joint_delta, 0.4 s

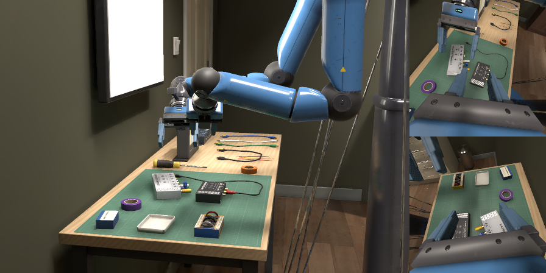R joints -2 15 74 48 -94 88, 500 -37 173, -11 74 -67, 99 12 -4, 94. L joints -1 -10 112 48 -88 107, 408 44 230, 16 -74 -65, -98 -20 -2, 47. Torso joints 792. Base. Camera 169 1394 481, 17 -97 -19, -98 -17 1

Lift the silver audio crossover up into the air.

R495523452526496438500 L495500495512505506474
